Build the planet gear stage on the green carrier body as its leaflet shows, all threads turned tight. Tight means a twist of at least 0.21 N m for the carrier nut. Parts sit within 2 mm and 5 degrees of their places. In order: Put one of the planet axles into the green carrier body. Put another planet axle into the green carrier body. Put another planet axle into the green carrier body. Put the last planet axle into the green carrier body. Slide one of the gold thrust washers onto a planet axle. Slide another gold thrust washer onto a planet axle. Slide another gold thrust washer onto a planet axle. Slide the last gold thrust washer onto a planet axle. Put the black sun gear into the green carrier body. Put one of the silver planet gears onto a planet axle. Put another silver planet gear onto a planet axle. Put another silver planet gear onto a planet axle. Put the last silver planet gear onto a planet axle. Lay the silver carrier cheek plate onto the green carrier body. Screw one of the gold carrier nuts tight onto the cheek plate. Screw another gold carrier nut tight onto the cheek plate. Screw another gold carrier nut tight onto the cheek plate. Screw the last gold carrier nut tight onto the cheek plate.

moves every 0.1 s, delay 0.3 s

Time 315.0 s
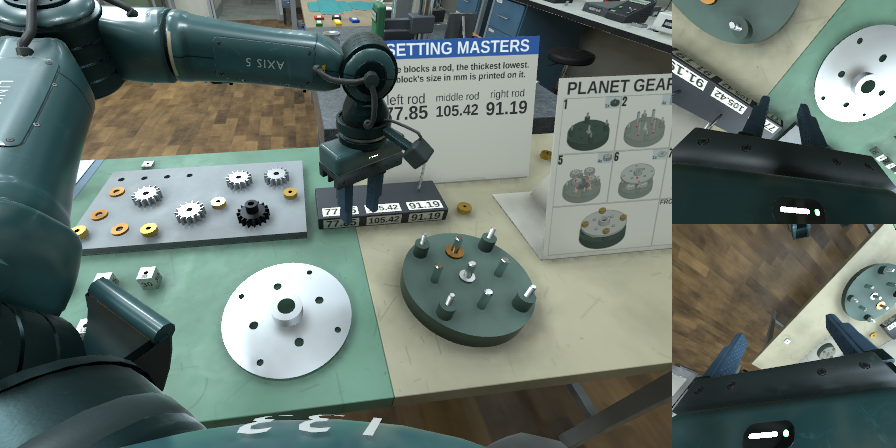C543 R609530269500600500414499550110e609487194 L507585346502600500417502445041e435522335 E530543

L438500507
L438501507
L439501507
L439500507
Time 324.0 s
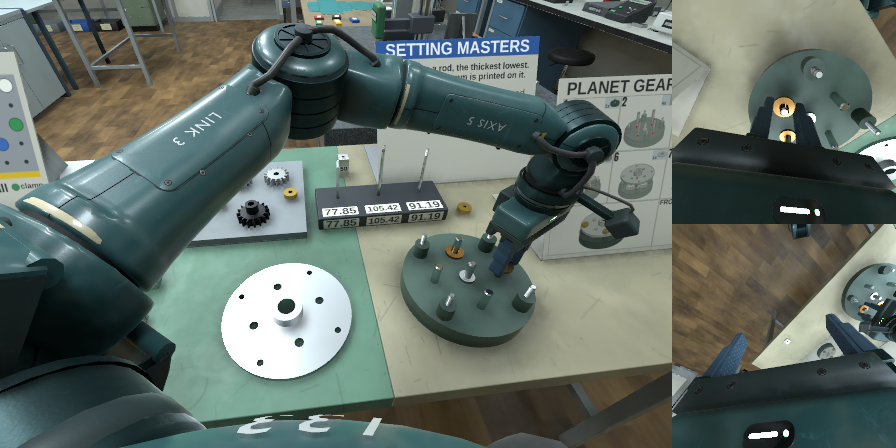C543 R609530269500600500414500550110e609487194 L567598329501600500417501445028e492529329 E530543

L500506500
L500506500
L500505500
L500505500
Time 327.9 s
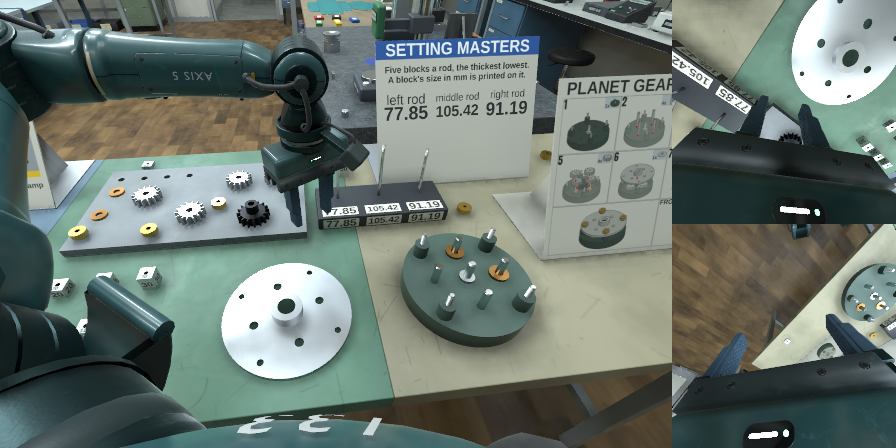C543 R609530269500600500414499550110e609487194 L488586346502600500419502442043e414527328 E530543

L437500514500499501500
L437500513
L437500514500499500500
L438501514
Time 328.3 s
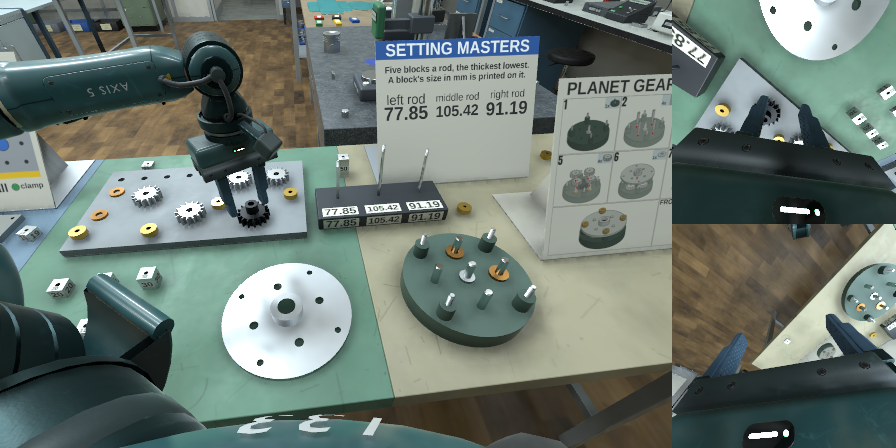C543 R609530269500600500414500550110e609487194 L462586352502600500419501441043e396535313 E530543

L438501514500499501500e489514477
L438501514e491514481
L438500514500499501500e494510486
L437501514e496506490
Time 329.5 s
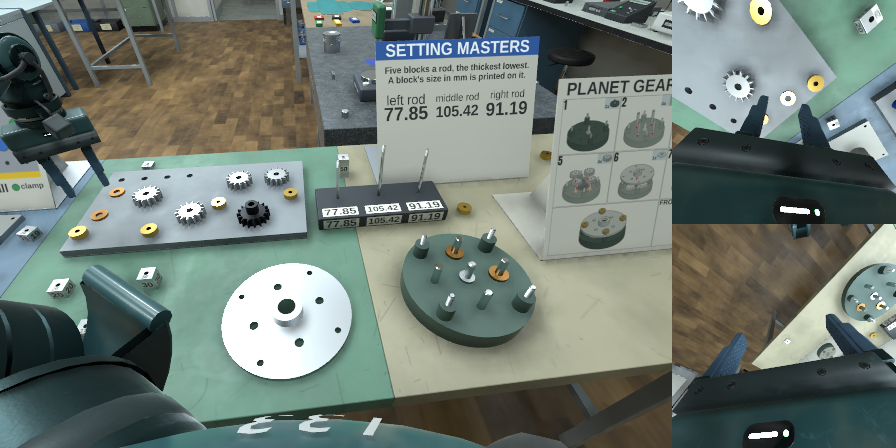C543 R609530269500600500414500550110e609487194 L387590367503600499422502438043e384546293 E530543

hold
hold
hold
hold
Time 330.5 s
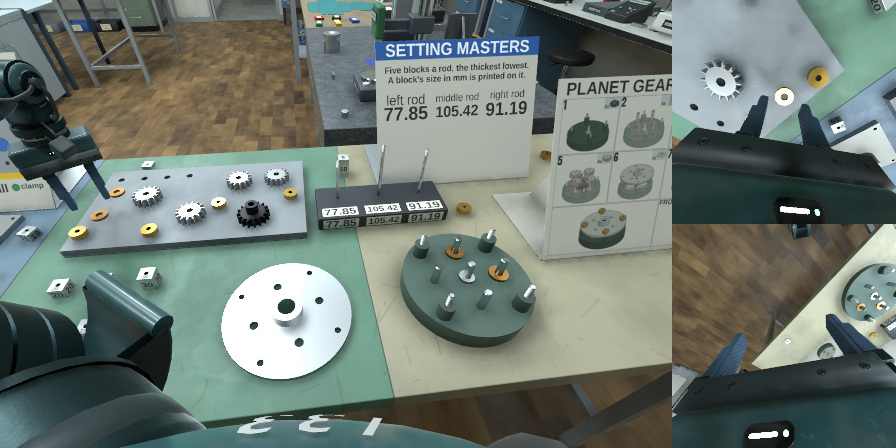C543 R609530269500600500414500550110e609487194 L384600369501600500422501438043e383546294 E530543

Le500500499
hold
hold
hold
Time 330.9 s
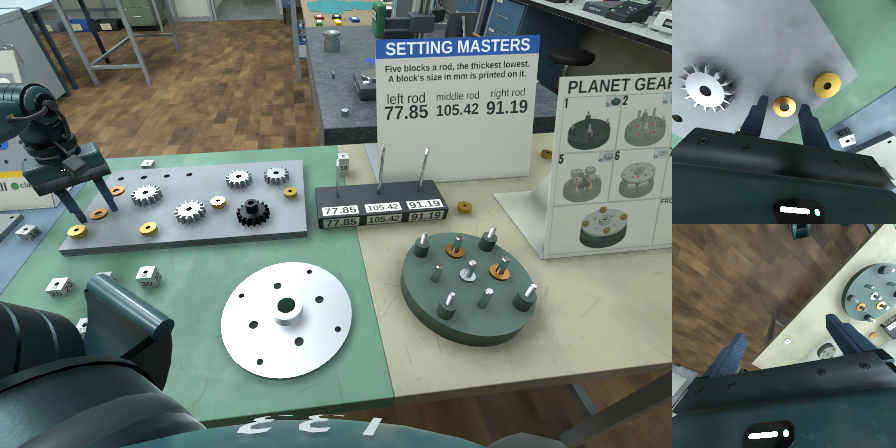C543 R609529269500600500414500550110e609487194 L384606369501600500422501438043e384546294 E530543

hold
L500499500
L500493500
L501484500
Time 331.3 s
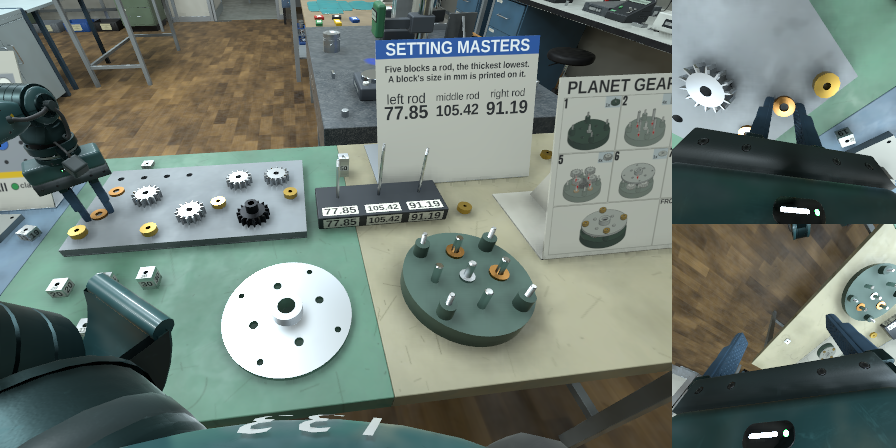C543 R609530269500600500414500550110e609487194 L384606369501600500422501438028e384546294 E530543

L506469499
L514458497
L530462492e500504498
L546474487
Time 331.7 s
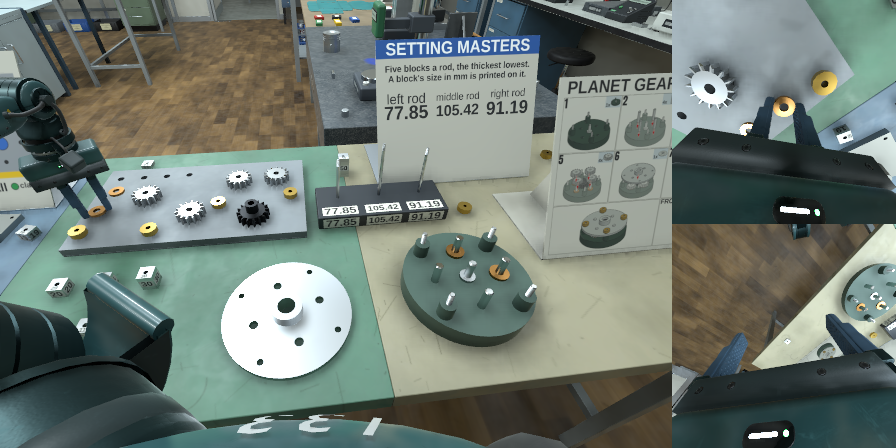C543 R609530269500600500414500550110e609487194 L384603369501600500422501438028e383546293 E530543

L555488485
L558497483
L559500483500500500500
L560500483
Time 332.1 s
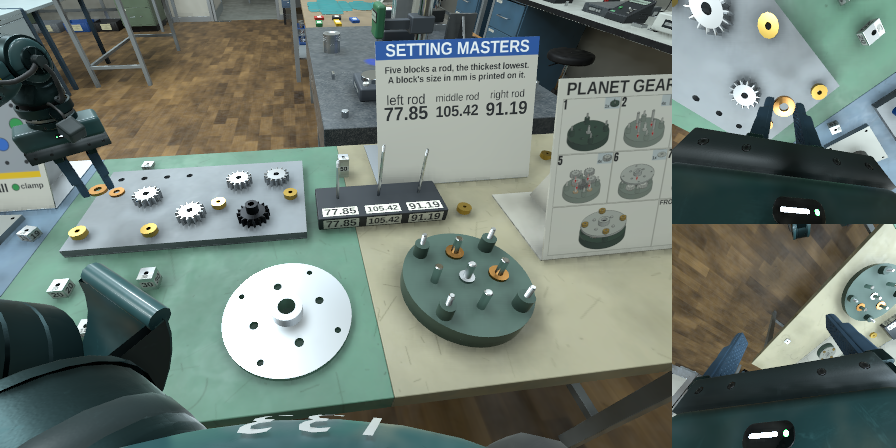C543 R609530269500600500414500550110e609487194 L396588366501600500422501438028e383547292 E530543

L560501483
L561501483
L560501483
L560501483
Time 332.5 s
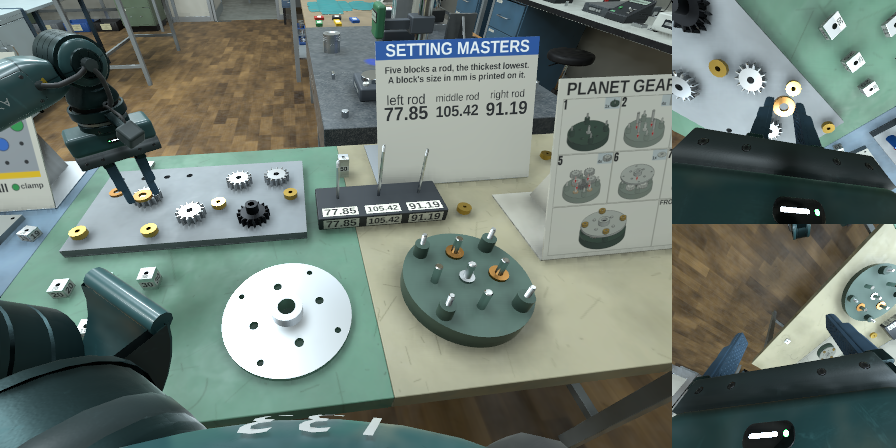C543 R609530269500600500414500550110e609487194 L420587359500600501422501438028e384546294 E530543

L560501484
L560501484
L560500484e529478533
L560500483
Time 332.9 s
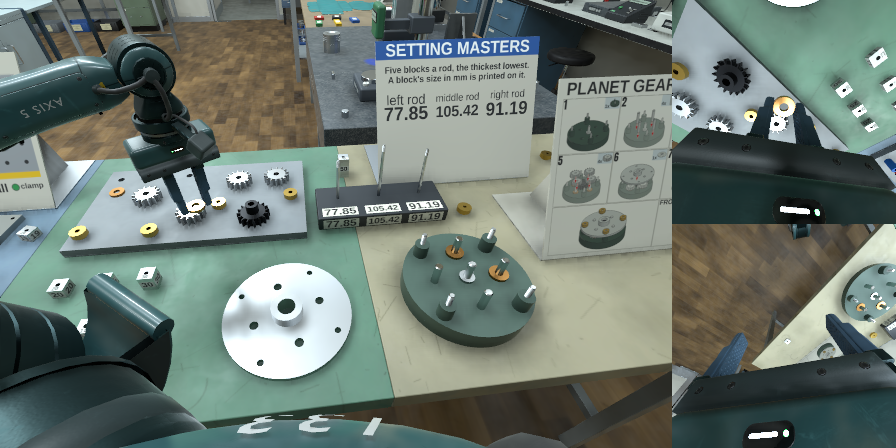C543 R609530269500600500414500550110e609487194 L446587352501600500422501438028e388541303 E530543

L559499484
L559501483500500500500
L559501484
L559501484
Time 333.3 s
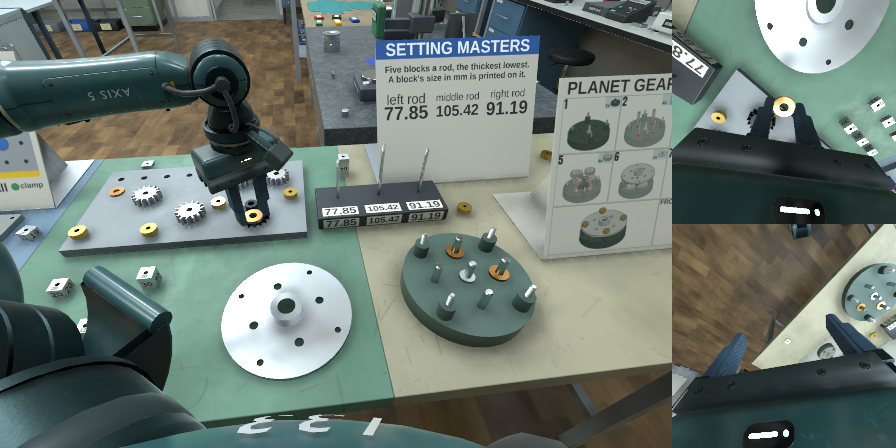C543 R609530269500600500414500550110e609487194 L471587345501600500422501438028e401532318 E530543

L560500484e557486523
L560500484e559486518
L560500484e560489513
L560501484e561492508
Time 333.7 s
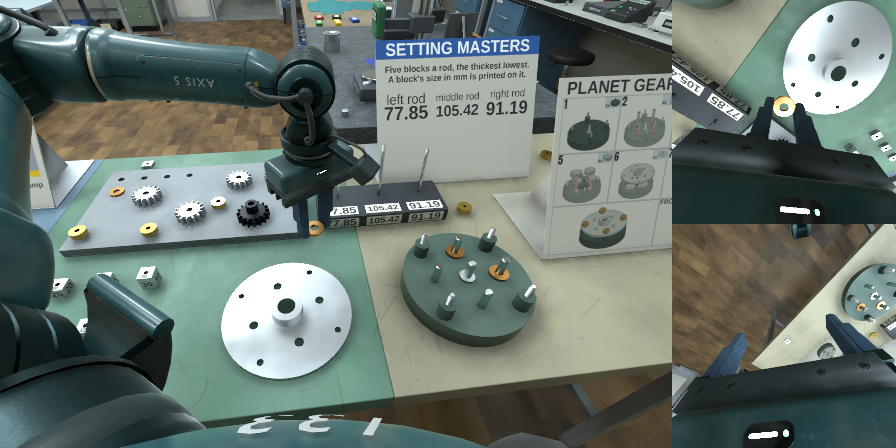C543 R609530269500600500414500550110e609487194 L496587338500600500422500438028e421525331 E530543

L559501484e560497504
L555503485e556500500
L541509489
L525515494
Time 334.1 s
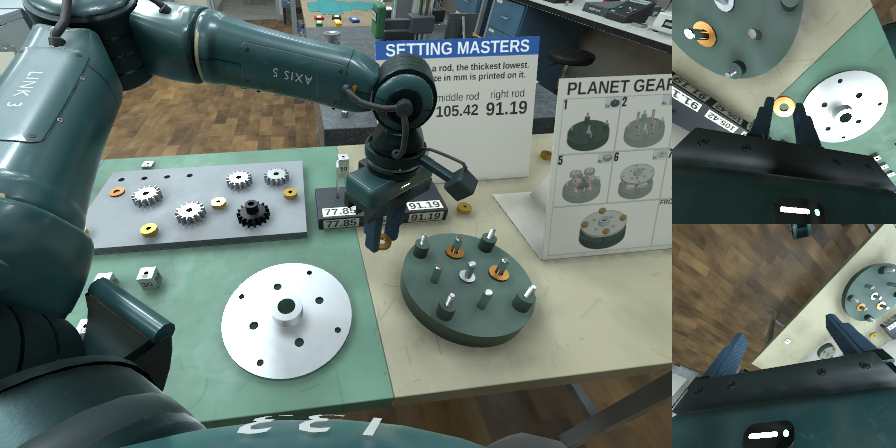C543 R609530269500600500414500550110e609487194 L522587331500600500422500438028e447520337 E530543

L511512498
hold
hold
hold
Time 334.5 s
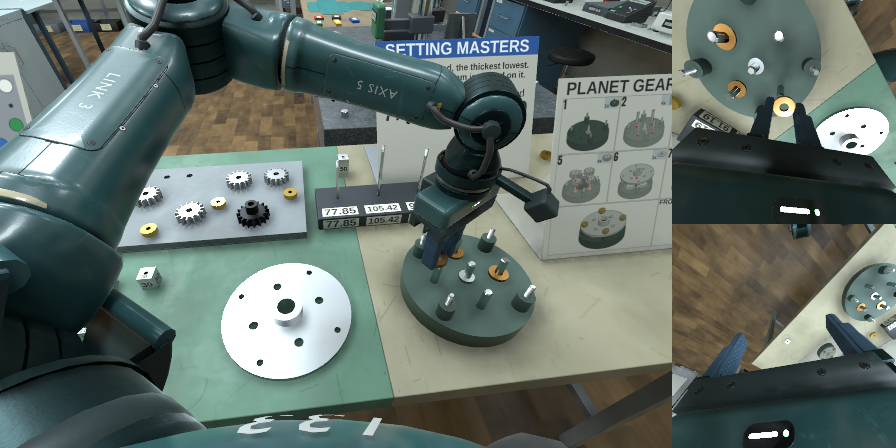C543 R609530269500600500414500550110e609487194 L539591326501600499422500438028e466521337 E530543

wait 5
L500501501
L501503501
L501505501
L501505501500500499500
L500505501
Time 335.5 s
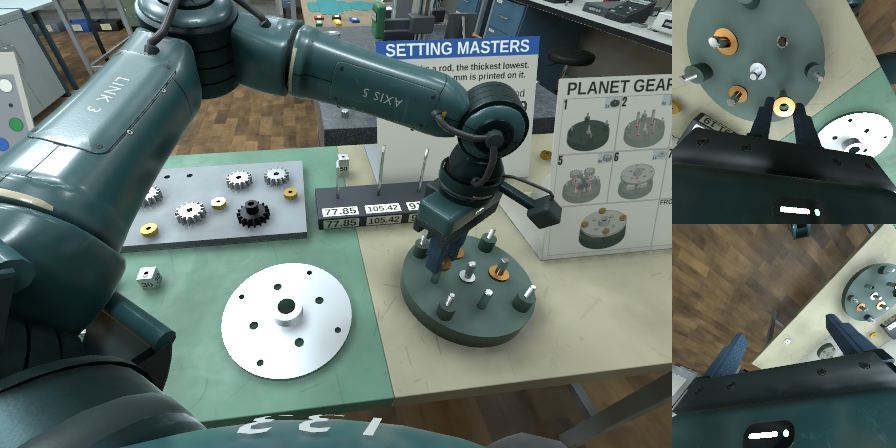C543 R609530269500600500414500550110e609487194 L540592326501600499422501438028e466522337 E530543

L500506500
L500506500
L500506500
L500505500
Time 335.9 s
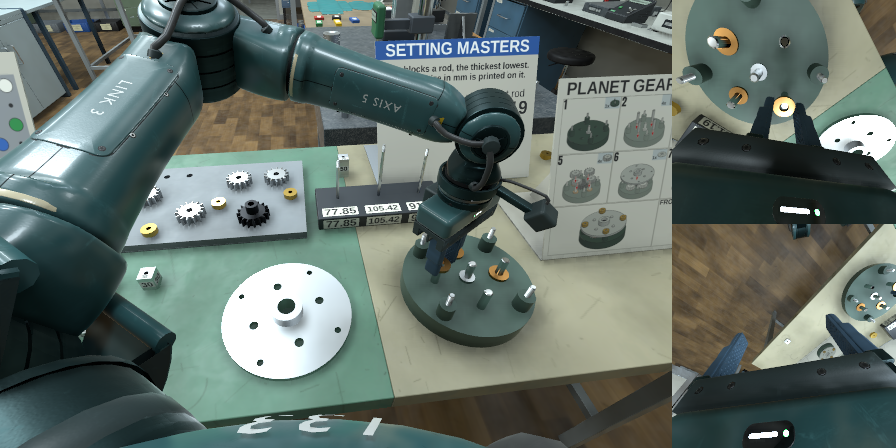C543 R609530269500600500414500550110e609487194 L541594326502600499422501438028e466523337 E530543

L500505500
L500506500
L500506500
L500506500
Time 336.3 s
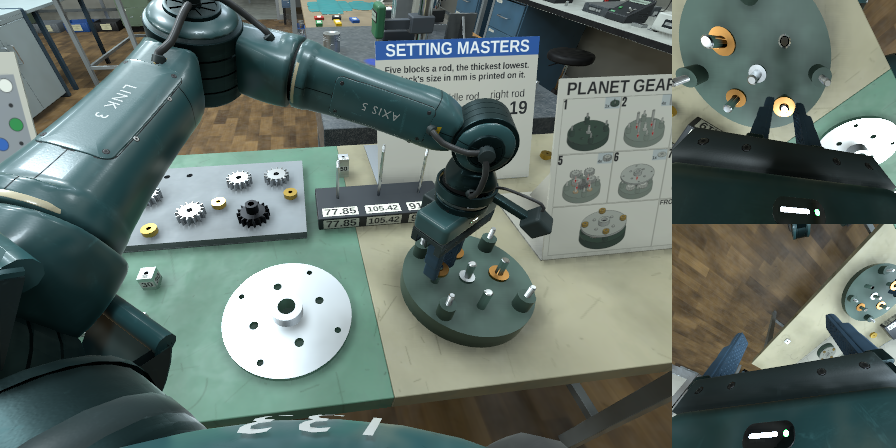C543 R609530269500600500414500550110e609487194 L541597326502600499422501438028e467524337 E530543

L500505500
L500505500
L500505500
L500506500
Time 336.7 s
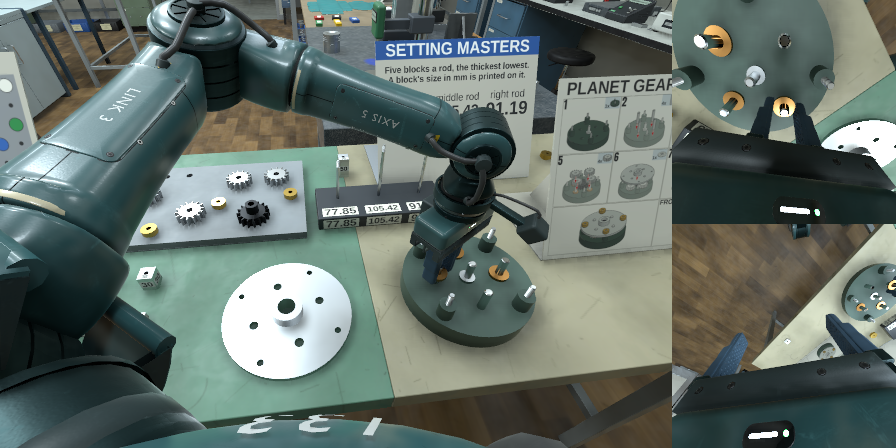C543 R609530269500600500414500550110e609487194 L540599326502600499422501438028e467526337 E530543

L501506500
L501505500
L500505500
L500504500
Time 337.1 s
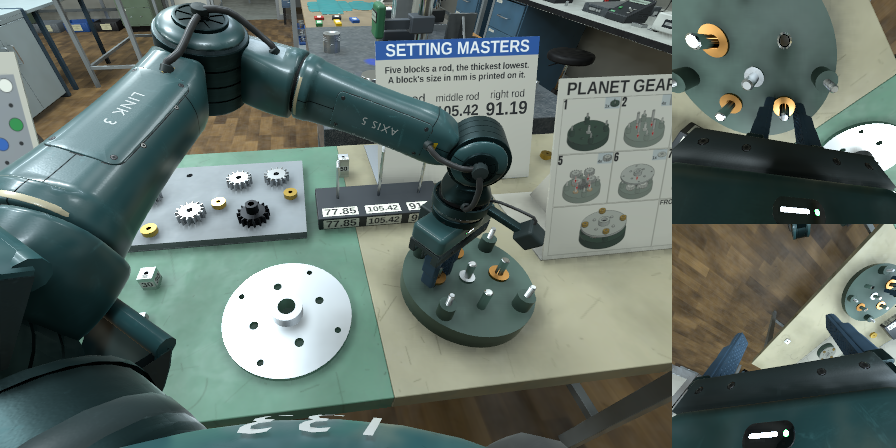C543 R609530269500600500414500550110e609487194 L540601326502600499422501438028e467527338 E530543

hold
hold
L500500500
hold
